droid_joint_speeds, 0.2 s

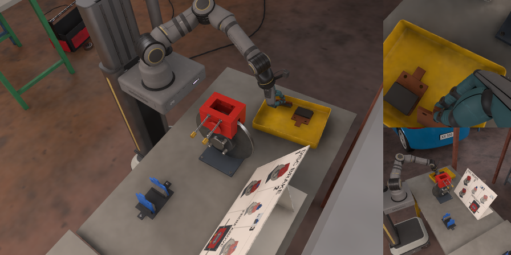R joints -71 68 -72 97 86 57 70, 545 216 84, 30 71 -64, 14 -70 -71, 0, tips 12 31 105, 19 42 105, 3 45 105. Torso joints 539. Base. Camera 894 -592 993, -48 42 -77, 76 64 -12

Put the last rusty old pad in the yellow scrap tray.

[0.15, 0.08, 0.12, 0.04, 0.17, -0.07, -0.24, 1.00, 0.009, -0.001, 0.001, 0.000, 0.000, 0.000, 0.000, 0.000, 0.000, 0.000, 0.000, 0.000, 0.00]
